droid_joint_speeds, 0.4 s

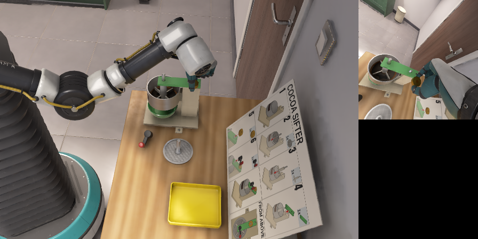R joints 51 17 69 42 -96 -45, 618 -291 204, 0 0 -100, 67 74 0, 13, tips 15 27 124, 15 64 125, 7 45 63, -10 41 56, -22 42 51. Torso joints 404. Base. Camera 245 -879 924, 30 53 -79, 90 -44 4

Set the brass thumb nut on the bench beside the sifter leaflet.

[-0.33, 0.26, 0.09, -0.04, 0.45, 0.42, 1.00, 0.000, 0.000, 0.000, 0.000, 0.000, 0.000, 0.000, 0.000, 0.000, -0.001, 0.003, -0.002, 0.000, 0.000, 0.000, 0.000, 0.000, 0.000, 0.000]
